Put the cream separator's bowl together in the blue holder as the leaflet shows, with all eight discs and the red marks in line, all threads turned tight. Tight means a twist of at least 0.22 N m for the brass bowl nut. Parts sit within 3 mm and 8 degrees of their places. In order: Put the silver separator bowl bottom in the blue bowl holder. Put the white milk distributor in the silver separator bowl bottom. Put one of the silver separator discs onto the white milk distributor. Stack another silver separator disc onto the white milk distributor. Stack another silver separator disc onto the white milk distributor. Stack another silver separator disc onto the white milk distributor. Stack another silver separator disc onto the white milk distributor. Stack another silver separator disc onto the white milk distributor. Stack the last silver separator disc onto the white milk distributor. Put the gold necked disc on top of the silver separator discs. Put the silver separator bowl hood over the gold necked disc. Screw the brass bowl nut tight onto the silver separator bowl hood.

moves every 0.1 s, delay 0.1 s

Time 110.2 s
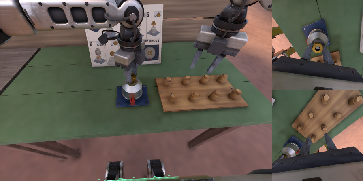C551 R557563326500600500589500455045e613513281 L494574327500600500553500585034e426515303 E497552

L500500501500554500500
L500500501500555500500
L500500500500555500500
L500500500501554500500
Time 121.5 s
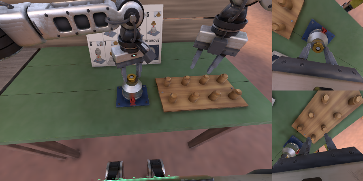C551 R557563326500600500589500455045e613513281 L494575327500600500419500441046e426522304 E497552

L500500500500447499500
L500500500500447499500
L500500500500447500500
L500500500500447500500
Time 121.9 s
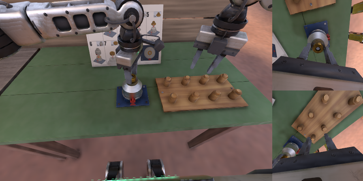C551 R557563326500600500589500455045e613513281 L494575327500600500475500403046e426521304 E497552

L500500500500447500500
L500500500500447500500
L500500500500447500500
L500500500500447500500e499494499
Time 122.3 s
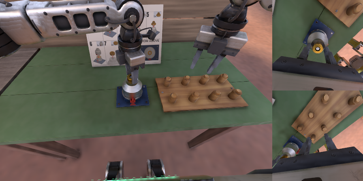C551 R557563326500600500589500455045e613513281 L494575327500600500551500414046e426521304 E497552

L500500500500447500500
L500500500500447500500
L500500500500447500500
L500500500500447500500
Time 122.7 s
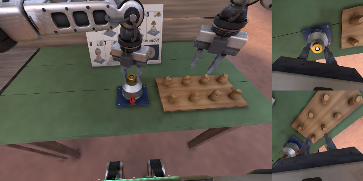C551 R557563326500600500589500455045e613513281 L494574327500600500597500476046e426519304 E497552

L500500500500448500500
L500500500500451500500
L500500500500469500500
L500500500500488500500
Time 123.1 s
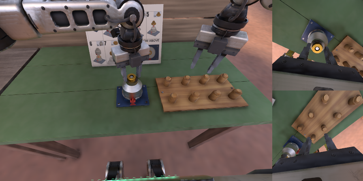C551 R557563326500600500589500455045e613513281 L494574327500600500584500555046e426517303 E497552

hold
hold
L500500500500501500479
hold
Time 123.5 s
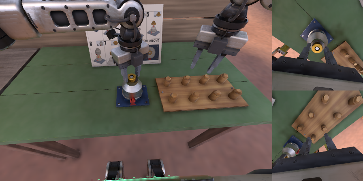C551 R557563326500600500589500455045e613513281 L494574327500600500581500558046e426517303 E497552

hold
hold
L500500500500504500500
L500500500500522500500
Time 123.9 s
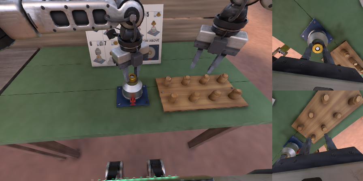C551 R557563326500600500589500455045e613513281 L494574327500600500582500557034e426517303 E497552

L500500500500541500500
L500500500500551500500
L500500500500553500500
L500500500500553500500
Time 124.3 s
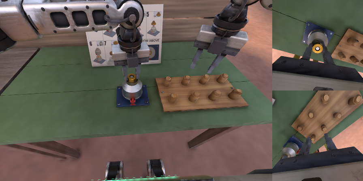C551 R557563326500600500589500455045e613513281 L494574327500600500600500501034e426519304 E497552

L500500500500553500500
L500500500500553500500
L500500500500553500500
L500500501501553500500
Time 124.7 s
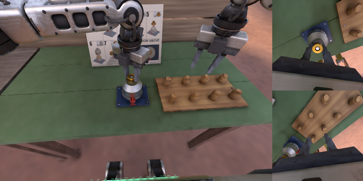C551 R557563326500600500589500455045e613513281 L494574327500600500571500430034e426521304 E497552

L500500501501553500500
L500500501501554500500
L500500501501554500500e500499500
L500500501501553500500
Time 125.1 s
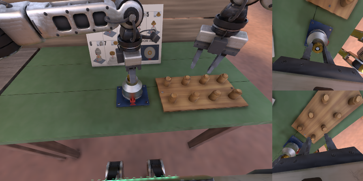C551 R557563326500600500589500455045e613513281 L494574326500600499510499401034e426522304 E497552

L500500501501553500500
L501500501501553500500
L501500501501553499500
L500500501501553499500
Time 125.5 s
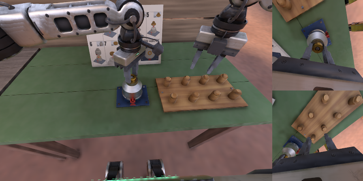C551 R557563326500600500589500455045e613513281 L494575326499600499437499422034e426522304 E497552

L501500501501553499500
L501500501501553499500
L501500501501553499500
L501500501500547499500
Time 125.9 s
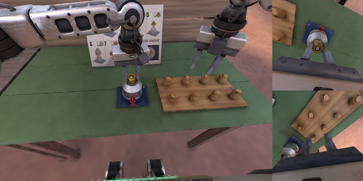C551 R557563326500600500589500455045e613513281 L494575326499600500401499490034e426523304 E497552

L501500501500540499500
L501500500500532499500
L501500500501524499500
L501500500501514499500
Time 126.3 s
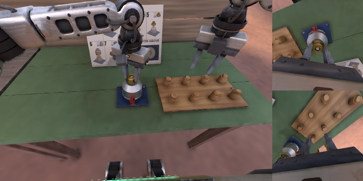C551 R557563326500600500589500455045e613513281 L494575327499600500412500547035e426524304 E497552

hold
L501500500500503500500
hold
L501500500500502500522
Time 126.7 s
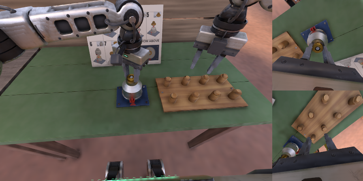C551 R557563326500600500589500455045e613513281 L494575327500600500418500557035e426524304 E497552

hold
hold
hold
L500499500
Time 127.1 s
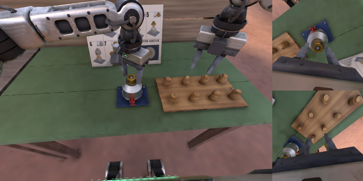C551 R557563326500600500589500455045e613513281 L494575327500600500418500558057e426524304 E497552

L500491500
L498480500500498500500
L491469499500493500500
L481464499500489500500
